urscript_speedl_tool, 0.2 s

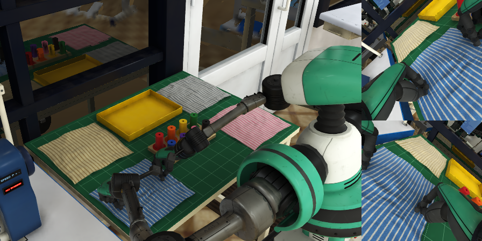R -23 949 1038, -5 100 -6, -79 0 61, 0, tips 12 54 119, 22 43 123, 6 65 122, -10 40 62, -21 39 56. L -152 948 906, 5 100 5, 56 2 -83, 0, tips 14 -42 125, 24 -49 125, 6 -52 126, -10 -41 66, -22 -39 60. Base. Camera 1764, 2 57 82, 100 -4 0

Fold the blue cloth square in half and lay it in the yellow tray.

speedl(in_tool([0.000, 0.000, 0.000, 0.00, 0.00, 0.00]), a=5) # right
rq_move(255) # right
set_thumb([-0.008, -0.067, 0.031]) # right
set_index([0.012, 0.039, 0.016]) # right
set_middle([0.000, 0.012, 0.009]) # right
set_ring([0.000, 0.000, 0.000]) # right
set_little([-0.001, 0.000, -0.005]) # right
speedl(in_tool([0.000, 0.000, 0.000, 0.00, 0.00, 0.00]), a=5) # left
rq_move(254) # left
set_thumb([0.008, -0.061, -0.031]) # left
set_index([-0.011, 0.032, -0.016]) # left
set_middle([-0.004, 0.031, -0.019]) # left
set_ring([0.000, 0.000, -0.012]) # left
set_little([0.004, 0.000, -0.011]) # left
set_base([0.000, 0.000, 0.00])
